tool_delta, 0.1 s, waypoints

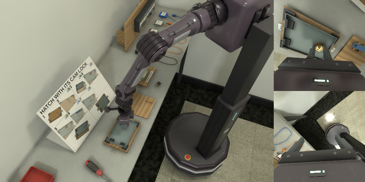R 601 987 1489, 0 100 0, 60 0 -80, 110. L -54 1123 685, 0 100 0, 4 0 100, 26. Base. Camera 2025, 0 78 63, 100 -1 0

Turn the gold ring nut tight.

R500500501500500498500 L500500500500500533495 B500500500
